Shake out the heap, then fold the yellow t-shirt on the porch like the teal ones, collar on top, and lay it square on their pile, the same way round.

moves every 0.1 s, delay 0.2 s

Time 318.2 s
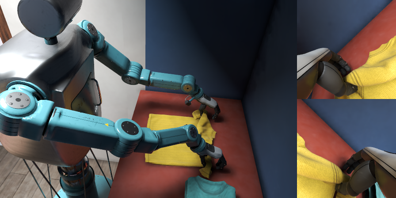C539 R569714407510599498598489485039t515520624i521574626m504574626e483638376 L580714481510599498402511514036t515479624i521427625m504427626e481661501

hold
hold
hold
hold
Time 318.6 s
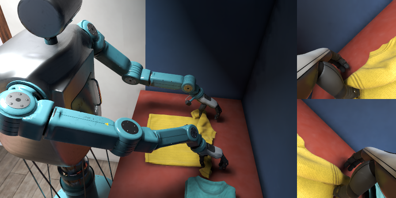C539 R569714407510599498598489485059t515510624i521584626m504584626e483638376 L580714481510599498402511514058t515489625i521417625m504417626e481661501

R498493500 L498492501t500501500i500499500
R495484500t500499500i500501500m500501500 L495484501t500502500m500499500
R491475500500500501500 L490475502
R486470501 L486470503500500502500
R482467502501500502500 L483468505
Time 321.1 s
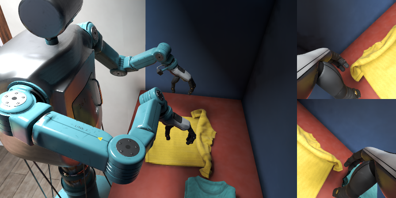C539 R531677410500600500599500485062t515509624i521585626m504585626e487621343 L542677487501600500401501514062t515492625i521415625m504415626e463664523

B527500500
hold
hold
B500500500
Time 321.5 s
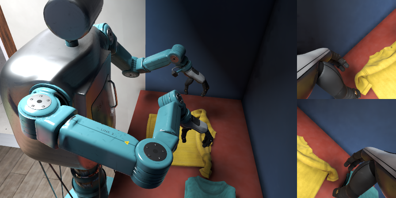C539 R547678408500600500599500485062t515509624i521585626m504585626e501621341 L558678484500600500401500514062t515492625i521415625m504415626e478664520

R500503500 L500503500
R503513499e504501500 L503512500e501508503
R500520500e508505500 L500520500e502516505
R499523501e509511500 L499524500e502520506
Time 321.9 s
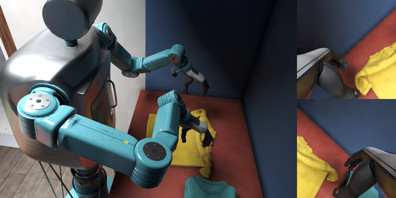C539 R546679408500600500599500485062t515509624i521585626m504585626e502621341 L558679485500600500401500514062t515492625i521415625m504415626e478664520

R501522500e508513500 L501523500e502520505
R500519500e508512499 L501519500e504519505
R499511500e506506500 L499510500e504512505
R500503500e503499500 Le502503504
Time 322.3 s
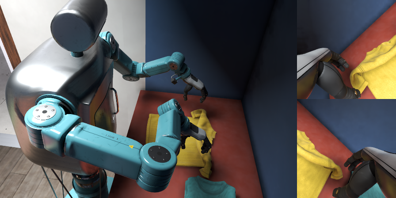C539 R546689408500600500599500485062t515509624i521585626m504585626e505625341 L558689485500600500401500514062t515492625i521415625m504415626e479672523

hold
hold
R500501500
hold
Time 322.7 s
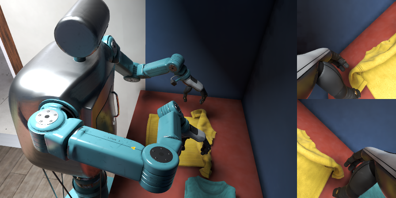C539 R546690408500600500599500485062t515509624i521585626m504585626e507626341 L557690485501600500401501514062t515492625i521415625m504415626e480675524

R504500503500499500500t501502500i500499500m500499500 L504500497t500498500i500501500m500501500
R513500509500497500500t501507500i500497500m500498500 L512500491500501500500t501494500i500504500m500502499
R524501515500495500500t500504500i500496500m500496500 L522501485500502500500t500496500m500504500
R534503522500493500500t500508500i500495500 L531503479500504500500t501491500i500506500m500504500
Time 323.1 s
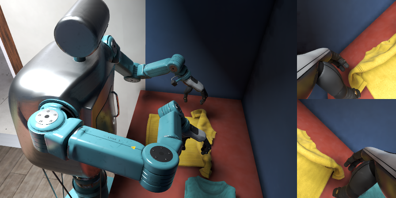C539 R547690408500600500599500486062t515509624i521585626m504585626e507626341 L558690484500600500401500514061t515492625i521415625m504415626e480675524

R537504524500492500500t500501500i500499500 L534505476500504500500t500499500i500501500m500501500
R535506523500491500500t500502500i500498500m500498500 L533506477500504500500t500498500i500502500m500502500
R530507520500490499500t501512498i500491499m500494499 L528507480500505500500t500488498i500509499m500506499
R525509517501490499500t500503500i500496500m500495500 L523509484500505499500t500496500i500504500m500505500
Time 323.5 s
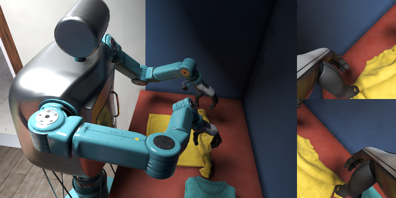C539 R561691418499600500600501497051t515515624i521581626m504581626e509627351 L571692475499600500402499519050t516485625i521420625m504419625e491674516

R520511513501491499500t500503500i500495500m500495500 L518511488500504499500t500496500i500505500m500505500
R514512509500491499500t499498501i500499500m501500500 L512512492500504499500t500502500i500500501m500501500
R508516505500492500500t500507499i500494499m500498499 L506515495500503500500t500492498i500506499m500502499
R503521502t500501500i500499500m500499500e496520504 L502521498t499500500i500501500m500501500
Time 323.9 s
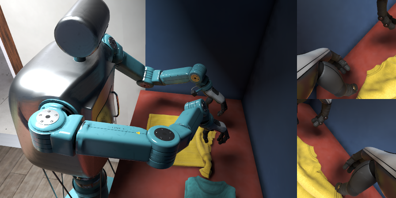C539 R571695425500600500599500511040t515521624i521574625m504575625e510629360 L581696469499600500403499526039t515479624i521426625m504425625e498672509

R501525501t501508498i500494499m500496499e494526503 L500525500t500497500i500503499m500501500
R500524500500499499500t500497501i500501501m500499501e494525503 L500524500t501492499i500506499m500504500
R500517500m500499501e494518502 L500517500t500502500i500499500m500502500
R500508500 Lt500504501
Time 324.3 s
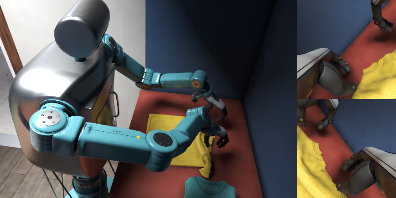C539 R572703426499600500599501516033t515524624i521571625m504574625e508637363 L582703468499600500404499528034t515477624i521429625m504426625e497674507

R500503500i500501500m500499500 Li500495501
hold
Lt500501500
R500501499 L500502500
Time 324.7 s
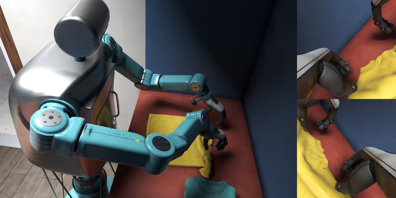C539 R573708426500600500599500517036t515522625i521572626m504573626e507641363 L582708468499600500404499528034t515478624i521429625m504428625e496675507

R501509499 L501510500
R501518500 L501518500
R501521501 L500520500
R501517500 L500517500
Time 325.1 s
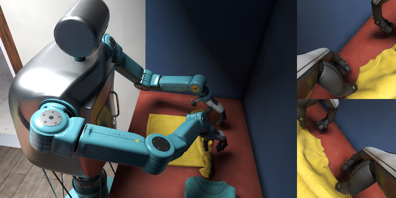C539 R573710425500600500599500517036t515521625i521572626m504573626e507642364 L582711468499600500404499528036t515478624i521428625m504428625e496675507

R500512500 L500513500
R500508500 L500509500
R499507500
L500503500
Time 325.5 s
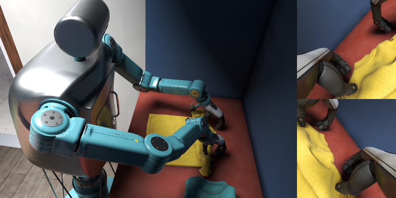C539 R573716426500600500599500517037t515521625i521572626m504573626e505645367 L582717468499600500404499528036t515478624i521428625m504428625e494676506

R500506499
Rt501500500
Rt501501500i500499500m500499500 Li500501500
R500505499t501503500i500498500 Lt500498500i500502500
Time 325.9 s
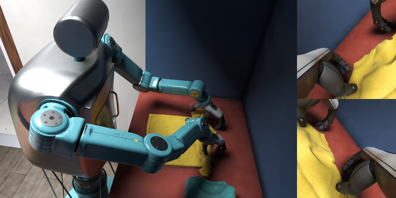C539 R573716426499600500599501517036t515522624i521572626m504573626e505646367 L582717468500600500404499528036t515478624i521428625m504428625e494676505

R500503499t501508499i500494499m500497499 Lt501490499i500507499m500502500
R500502499t500504500i500496500m500496500 L500502500t500496500i500504500m500504500
Rt501511498i500493499m500496499 Lt500497500
R501502500t500501500i500499500m500498500 Lt501494499i500504499
Rt501507499i500495499m500498499 Lt502484496i500511497m500504499
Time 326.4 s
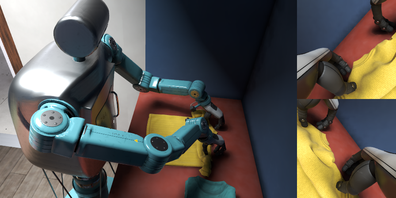C539 R573716425499600500599501517029t515525624i521568625m504570625e505646367 L582717468499600500404499528027t515474624i521433625m504430625e494677505

Rt500497501i500502500m500500501 Lt502479494i499514496m500506498
Rt500500501i500500501m500498501 Lt502481493i499512496m500507498
Rt500501500i500499500m500499500 Lt501488496i500508498m500506499
Rt501509498i500493499m500497499 Lt501494499i500505499m500503500
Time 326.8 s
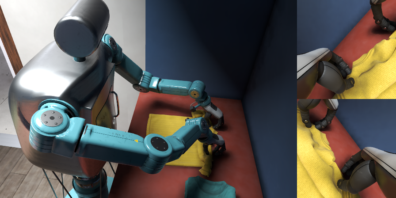C539 R573716425500600500599500517022t515529624i521564625m504567625e505646367 L582717468499600500404499528007t516461621i521442623m504435624e494677505

Rt500500501i499500500m500499500 Lt500498500i500504500m500500501
Rt500500501i500500501m500497501 Lt500499501m500500501
R500502500t500502500i500498500m500498500 Lt500501501i500503500
Rt501514496i500489497m500494498 Lt500502501i500502500
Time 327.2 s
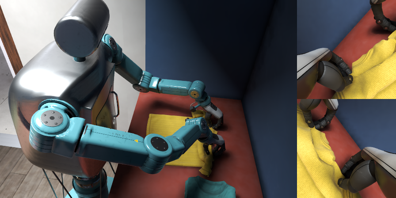C539 R573716425500600500599500517016t515533623i521561625m504565625e505646367 L582717468499600500404499528001t516457621i521443624m504440623e494677505

Rt500499501i501500500m500499500 Lt500503501i500501500
Rt500499501i500501501m500498500 Lt500501501i500502500
R500502500t500500501i500500501 Lt500499500m500501500
R500503500t501510496i499491497m500496498 Li500502499
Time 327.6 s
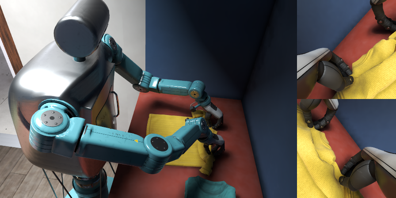C539 R573717425500600500599500517006t516538623i521557624m504561624e505646367 L582717468499600500404499528003t516460622i521444624m504440624e494677505

Rt501515495i499488496m500494498 Li500502499
Rt502516494i499489496m500494498 Lt500497499i500503499m500502500
R500503500t502521491i499486494m500493498 L501502500t501489496i499509497m500504499
Rt503526487i499482492m500492497 Lt502479490i499515493m500507497
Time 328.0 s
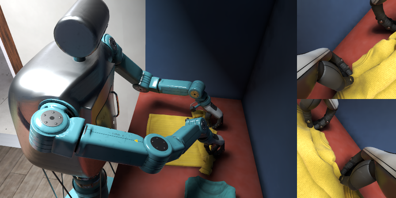C539 R573717426500600500599500517003t516540622i521555624m504559624e505646367 L582717468500600500404499528002t516460622i521444624m504441624e494677505

Rt504530484i499479490m501491496 Lt504471485i499521490m500509496
R499504499t505531483i499478489m501492496 Lt504470483i499522489m500508496
Rm501492496 Lt504470483
R500504499t505531483i497478489 Lt505469483i499524488m500504499
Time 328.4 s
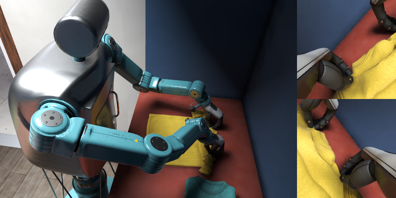C539 R573717426500600500599500517000t516542622i522554624m504554623e505646367 L582717468500600500404499528000t516458622i521445624m504446622e494677505

Rm500491496
Ri498477488 Lt505470483i498525488
Rt505531482i497477488 Lm501504498
Rt505532482i497477488 Lt506472484i497524488m501505498
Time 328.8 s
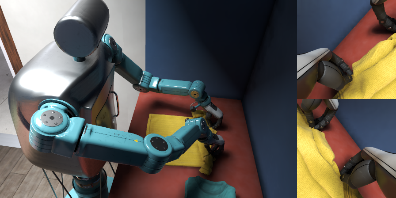C539 R573717426500600500599500517000t515543622i521554624m505553623e505646367 L582717468500600500404500528000t515455621i521444624m504451620e494677505

Rm501491496
hold
Lm500508497
Ri497477488
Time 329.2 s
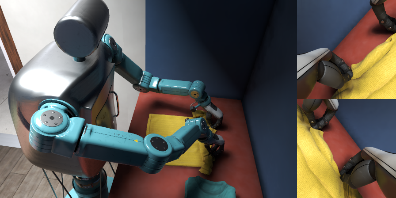C539 R573717426500600500598500517000t514543622i522553624m504553623e505646367 L582718468499600500404499528000t514451620i522449624m505449622e494677505

hold
Lt507475485
R500503499i497477488m500490495 L500500500
R500500499500501500500 L501496500499501499500
R501495498501501498500 L501491501499500498500
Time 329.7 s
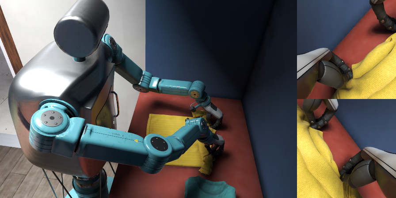C539 R573717426500600500599500517000t515543623i522552625m505553623e505646367 L582718468499600500404499528000t513450620i521452623m503449623e494677505

R502488498501500496500t506533481 L502486501499500496500
R504482498501500495500 L504482500499500495500
R506481498501500495500 L505481500499500495500
R507482497500500495500 L506482500498500495500
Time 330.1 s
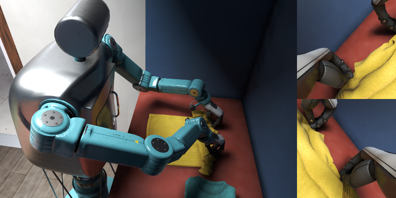C539 R574715425502600501599498516000t514543622i521552625m505552623e506645365 L582715468502600499404502528000t513449620i521452623m503449623e494677507

R509483497501500494500 L508483499498500494500
R510483498501500494500 L509483499498500494500
R511484497501500494500 L511484499498500494500
R512485497501500495500 L511485500499500495500t506478488i498516492m501507497
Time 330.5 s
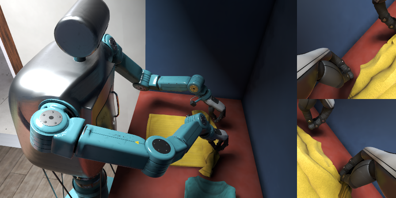C539 R577706424511599502598489517000t514544622i521551624m505552623e507642361 L585707468511599497405511528000t513449620i521452623m503449623e494676508

R511489497501500496500 L509489500499500496500t504486491i499511495m501504498
R508492498500500497500 L507492499499500497500t503493495i500506498m500502500
R504496499500500498500 L504496499499500498500t501500498i499501500m500499501
Lt499510503i498493504m500497502
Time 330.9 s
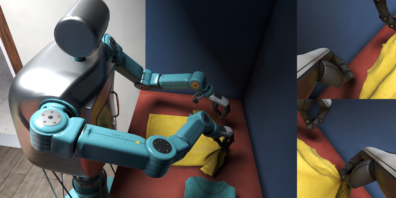C539 R582700423518598503597481516000t514544622i521551624m505552623e507639360 L590700468518598495406519527000t514449620i523453623m503448623e495675508

Lt499511504i500494503
Lt499510503m500497502
Li501496502
Li501495502
